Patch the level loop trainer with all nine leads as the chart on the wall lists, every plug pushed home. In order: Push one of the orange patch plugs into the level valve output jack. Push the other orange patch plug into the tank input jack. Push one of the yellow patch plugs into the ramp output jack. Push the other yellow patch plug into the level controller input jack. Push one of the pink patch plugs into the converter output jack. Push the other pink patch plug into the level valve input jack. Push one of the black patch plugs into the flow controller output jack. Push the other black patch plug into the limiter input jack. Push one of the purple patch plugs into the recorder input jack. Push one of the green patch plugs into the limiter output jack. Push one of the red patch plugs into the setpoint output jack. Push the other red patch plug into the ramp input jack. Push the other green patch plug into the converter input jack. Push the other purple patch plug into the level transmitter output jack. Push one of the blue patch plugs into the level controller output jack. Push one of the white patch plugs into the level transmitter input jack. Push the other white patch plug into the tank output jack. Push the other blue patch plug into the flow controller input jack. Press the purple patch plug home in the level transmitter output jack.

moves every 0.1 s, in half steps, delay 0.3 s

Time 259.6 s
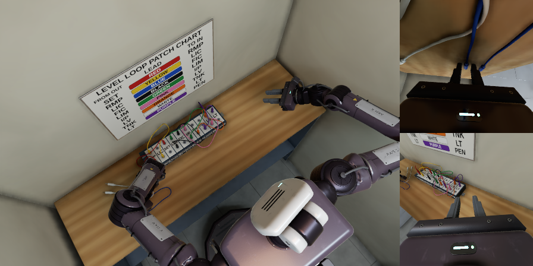C568 R555772398420553529534500594029e654709320 L408829283452571448573500432021e435720276

hold
L504488498
L506466501503498502500
L509434508516492512500
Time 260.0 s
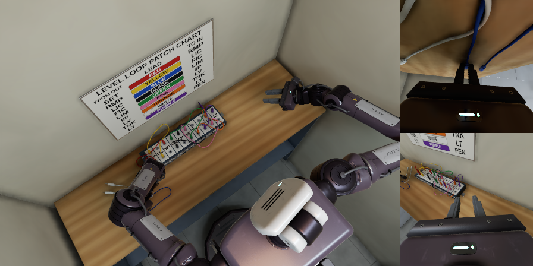C568 R555772398420553529534500594029e654709320 L408829283452571449573500432009e435720276

L521414512531484518500
Re498500503 L532410521544478521500e476416470
L539418529551476523500e489416480
L547428539556472523500e502422492
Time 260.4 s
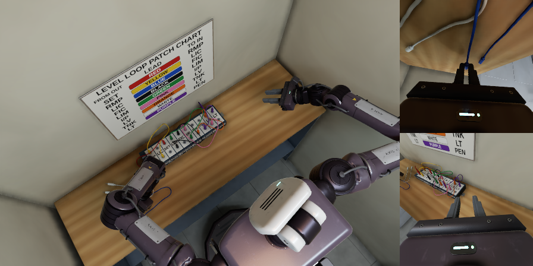C568 R555772398420553529534500594029e654709320 L410819285451573453576510436009e432714274

L550440550558470520500e517430507
L551462564558470515500e525450521
L552482578558470511500e522482526
L552496586560470507500e520504530
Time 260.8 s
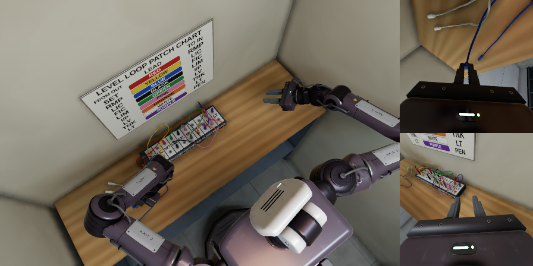C568 R555772398420553529534500594029e654710319 L419802293445580475582544462009e429696269

L549502586560470504500
L548504588562470501500
L546504589562472497500
L537502593561472494500
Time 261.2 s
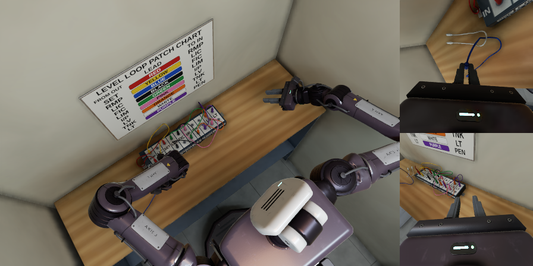C568 R555772398420553529534500594029e654710319 L431798310443582498582557505009e433690274

L521502595561472491500e505532512
L498500596561472487500e489532491
L477498593558474483500e480526482
L462496586552478482500e480518479
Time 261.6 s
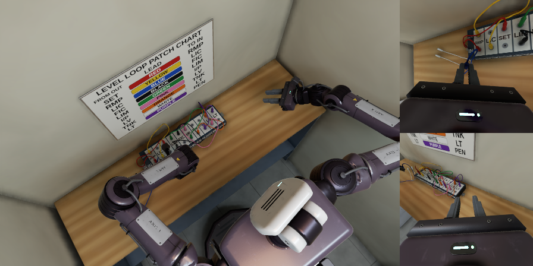C568 R555772398420553529534500594029e654710319 L440799331443579523578542547009e437694279

L459496575543484486500e485516482
L469496554527492490500e491510495
L481496533512496495500
L489498515
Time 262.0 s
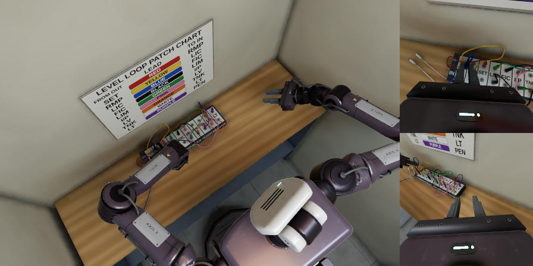C568 R555772398420553529534500594029e654710319 L437799350446573542570512570009e434700277

L495500504
L497500498
hold
hold
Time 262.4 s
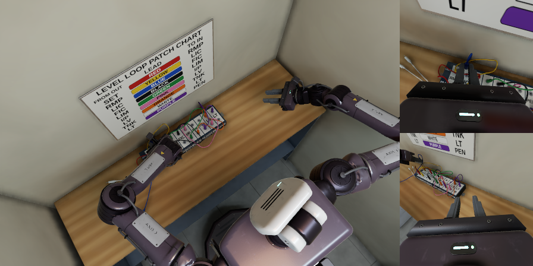C568 R555772398420553529534500594029e654710319 L432799359447570548567500574009e433701276

hold
hold
hold
hold
hold
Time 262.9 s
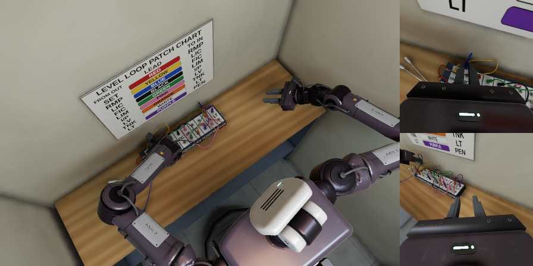C568 R555772398420553529534500594029e654710319 L432799359447570548567500574009e433702276

hold
L500518500
L498538503503502499500e501534503
L497546505e502542501
L497544505e506538506
L498536508500500500500e512532511
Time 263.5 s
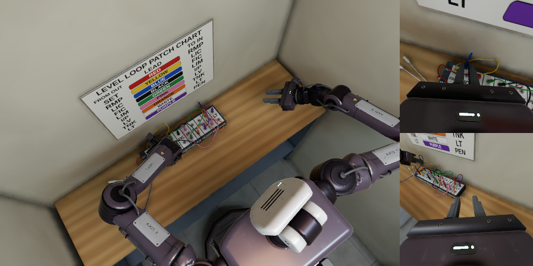C568 R555772398420553529534500594029e654710319 L432802359447570548568500574009e434703277

L500528507e514522515
L513514494e508514507
L523504481e502506501
L517504482e502506501
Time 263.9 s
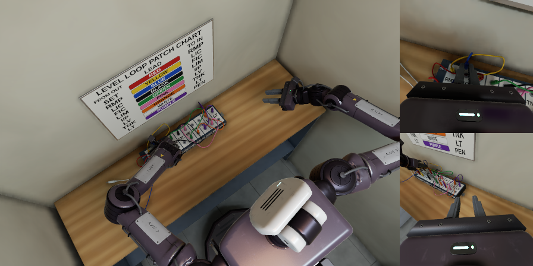C568 R555772398420553529534500594029e654710319 L431811361448570549568500573009e435711278

L506506490
L500508496
L499512497
L500516496
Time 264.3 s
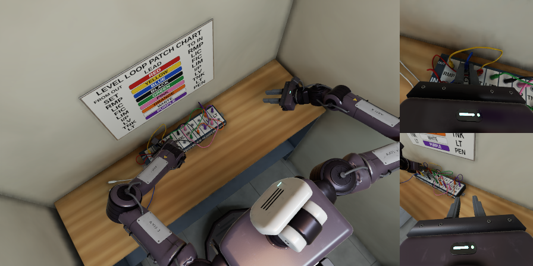C568 R555772398420553529534500594029e654710319 L434813359448570549568500573009e435712278

L501520494
L501522494
hold
hold
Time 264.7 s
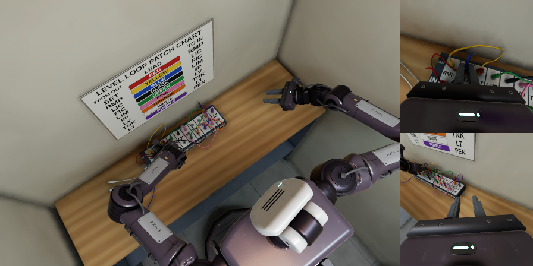C568 R555772398420553529534500594029e654710319 L434815359447569549568500574009e436713279

hold
L501516494
L502522492e500520496
L502526492e498526492
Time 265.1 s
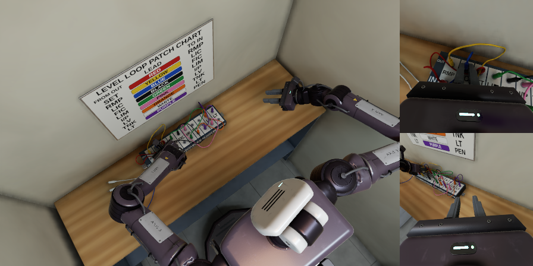C568 R555772398420553529534500594029e654710320 L434816359447569549568500574009e436714279

L502530492e498526492
L503530490e501516498
hold
L501528491
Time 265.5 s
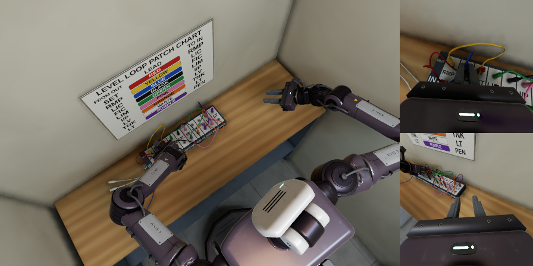C568 R555772398420553529534500594029e654710320 L434816359446568550567500574009e436716278

L499526495
R497498498 L499518495
L499512497
L500510496
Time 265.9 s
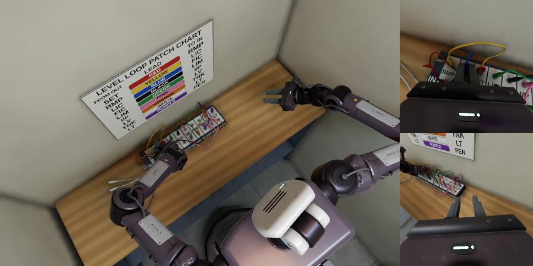C568 R555772398420553529534500594029e654710320 L434816359446568550568499574009e435717277

hold
L500510496
hold
hold
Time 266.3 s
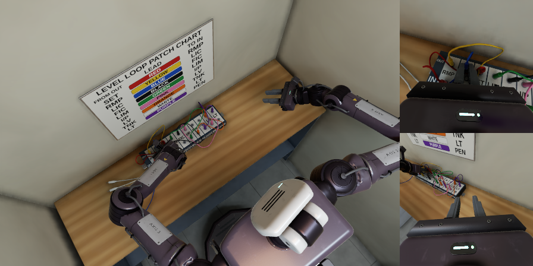C568 R555772398420553529534500594029e654710320 L434816359447569549568500574009e435717277

L502518492
L503528490
L503530490
L503532490
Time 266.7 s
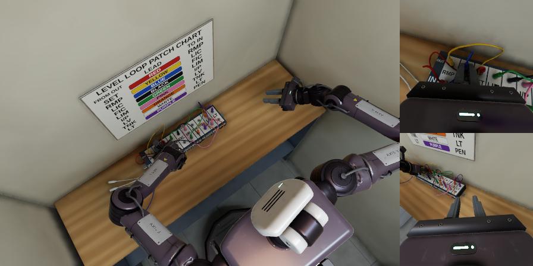C568 R555772398420553529534500594029e654710320 L434816359447569549568500574009e435717277

L504532489496502495500
hold
L501528491492500493500
L499526495490500490500
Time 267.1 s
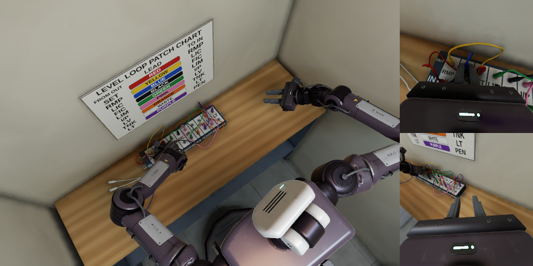C568 R555772398420553529534500594029e654710320 L434817359446567550568499574009e435718277

L499518495492502493500
L501510494498502499500
L501508494
hold
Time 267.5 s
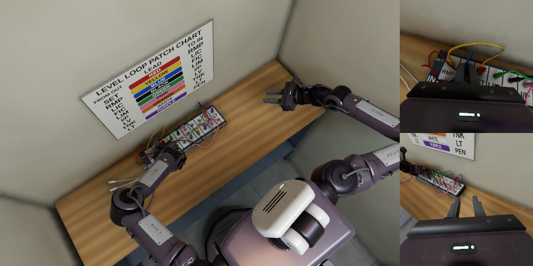C568 R555772398420553529534500594029e654710320 L434817359447570549567499574009e435718277

hold
hold
L500502496
L500498496500500500512
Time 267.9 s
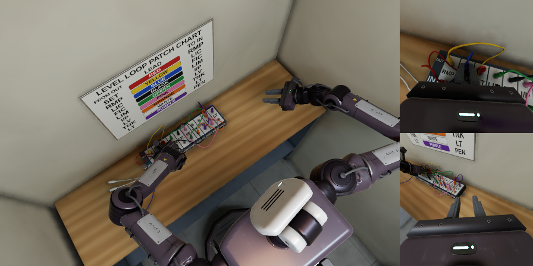C568 R555772398420553529534500594029e654710320 L434817359447570549568500574009e435717277

L499496497
hold
L500498496
L502498497
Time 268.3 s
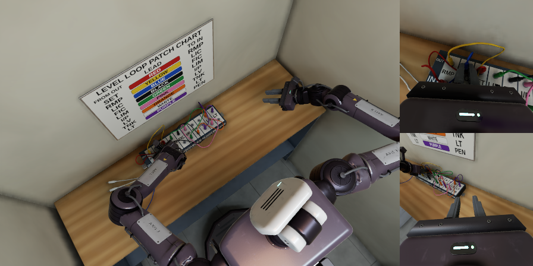C568 R555772398420553529534500594029e654710319 L434817359447570549568500574009e435717277

L507488492
L513474485
L527450474
L536430461497502501508
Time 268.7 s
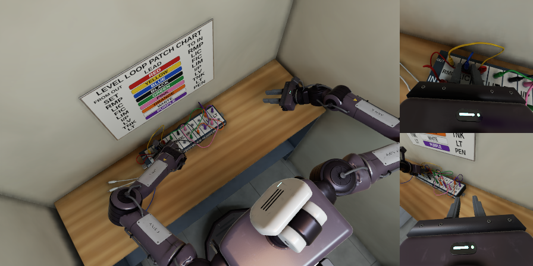C568 R555772398420553529534500594029e654710319 L434817359447570549568500574021e435717277

L536422445483512509500e487462490
L531422430467522518500
L511442416452528523500
L491464404446534526500e501448503
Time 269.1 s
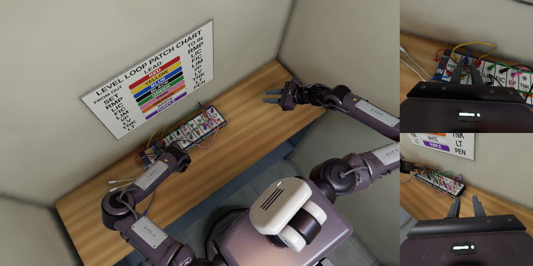C568 R555772398420553529534500594029e654710319 L440807354448570549568500573021e432713274

L476478401443536523500e506424501
L462484402441536519500e504428493
L440490424439538518500e494450478
L419498449441538514500e490468473
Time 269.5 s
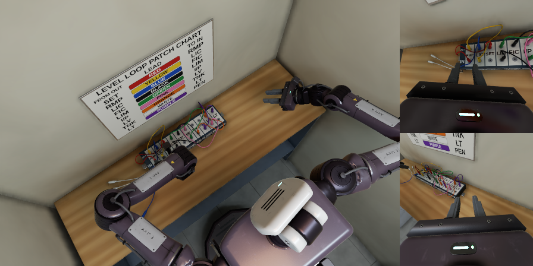C568 R555772398420553529534500594029e654710319 L443795337445575537579532551029e430703273

L405504473441538510500e487488474
L400508489440540507500e490504485
L403510492442540504500e500500500
L405508493442542501500e508500514
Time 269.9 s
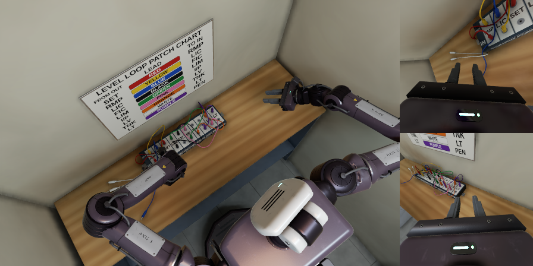C568 R555772398420553529534500594029e654710319 L428793320442580517581558501029e429690268

L407512493441542498500e506518517
L410524487442542497500e504540521
L421544480444542493500e507554525
L434560474444542489500e511568529
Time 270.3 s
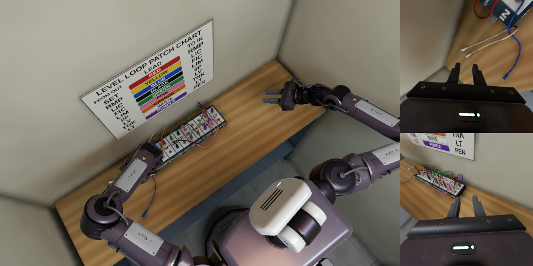C568 R555772398420553529534500594029e654710319 L406795320442582498572550452029e429690267

Re497500505 L447566472451536488500e515576527
L460562473459530490500e519572527
Re498494508 L474544478473520494500e517552519
L483526486488510497500e509534508
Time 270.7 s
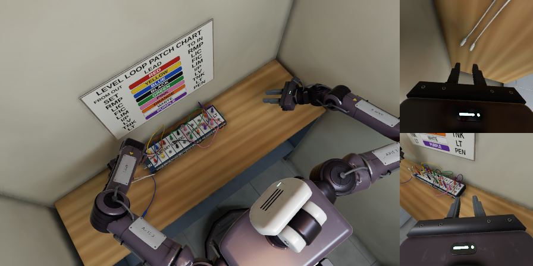C568 R555772398420553529534500594029e654710319 L390806316444581480554517418029e430701271

L491512492497504498500e503522502
L496506495e502516501
L499502495500500500500e502512501
hold
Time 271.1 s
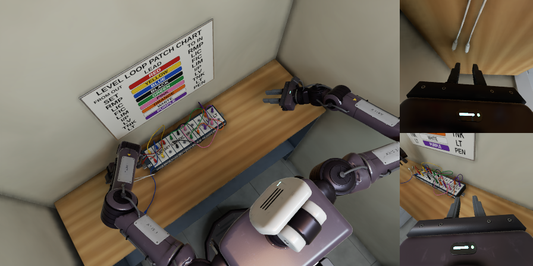C568 R555772398420553529534500594029e654709319 L384814313445579473544500410029e432712275

hold
hold
hold
L499518497500504500493
L498538499500508500500
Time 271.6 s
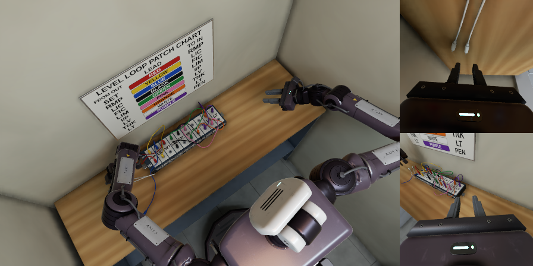C568 R555772398420553529534500594029e654710319 L384815312445579473543500410029e432714274

L499552497502506501500
L499554497502504501500
L499544497
L501528498
